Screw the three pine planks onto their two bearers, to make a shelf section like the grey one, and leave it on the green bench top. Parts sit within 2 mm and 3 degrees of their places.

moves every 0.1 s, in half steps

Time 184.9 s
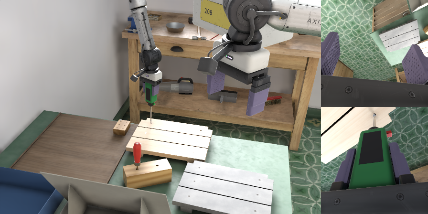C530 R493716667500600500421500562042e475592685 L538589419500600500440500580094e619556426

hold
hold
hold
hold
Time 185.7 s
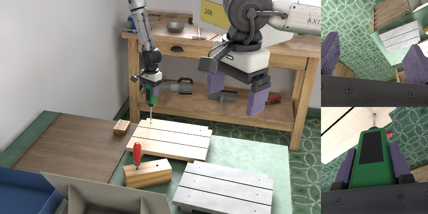C530 R493717667500600500421500562042e474593684 L538589418500600500440500580094e619556426

R500498500
R500492500
R499490498
R497494497
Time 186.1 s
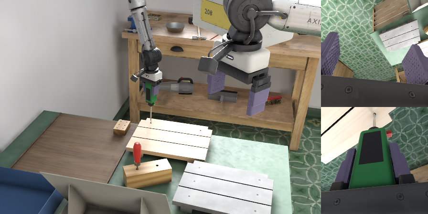C530 R493716667500600500422500562042e474592684 L539589418500600500440500580094e619556426

R496502495
R499504498
hold
hold
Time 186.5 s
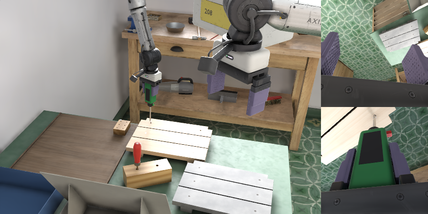C530 R492716667500600500422500562042e474593684 L538589418500600500440500580094e619556426

R500498500
R501496502
R501494502
R502496504
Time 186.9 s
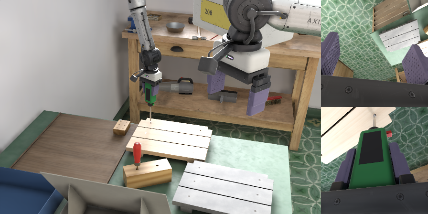C530 R493716667500600500422500562042e474592684 L539589418500600500440500580094e619556426

R501502502
R501506502
R500506500
R500506500
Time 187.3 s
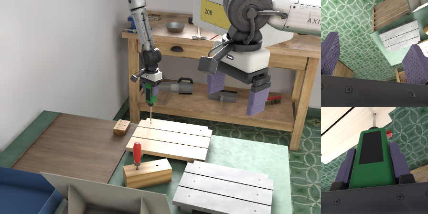C530 R493717667500600500422500562042e474593684 L539589418500600500440500580094e619556426

hold
hold
hold
hold
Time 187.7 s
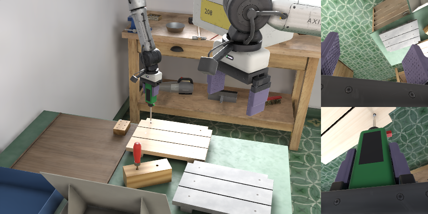C530 R493717667500600500421500562042e474593684 L539589418500600500440500580094e619556426

hold
R500508500
R500514500
R502516499
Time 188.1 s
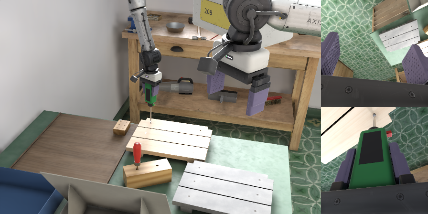C530 R493717667500600500421500562042e474593684 L538589419500600500440500580094e619556426

R501518497
R501518497
hold
R501520497
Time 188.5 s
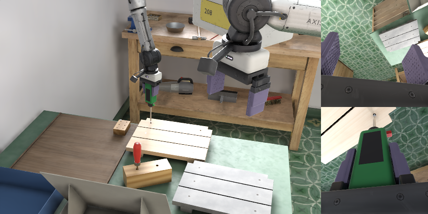C530 R493717667501600500421501562042e474593684 L538590419500600500440500580094e619556426

hold
hold
hold
R501520497
